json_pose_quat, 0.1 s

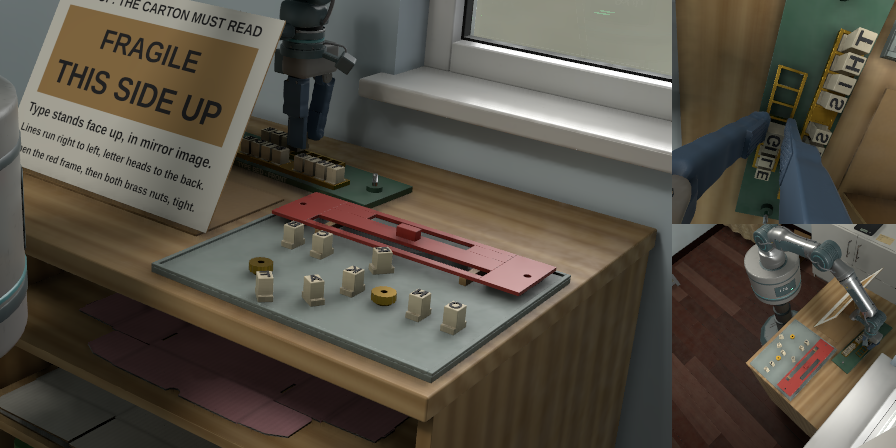R 707 208 45, 0 -1 -100, -97 -24 0, 19. Base. Camera -241 -1151 576, 56 74 -37, 81 -58 6
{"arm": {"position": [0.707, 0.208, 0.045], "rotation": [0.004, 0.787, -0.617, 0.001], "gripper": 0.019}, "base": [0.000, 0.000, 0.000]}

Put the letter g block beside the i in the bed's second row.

{"arm": {"position": [0.707, 0.207, 0.046], "rotation": [0.004, 0.787, -0.617, 0.000], "gripper": 0.014}}
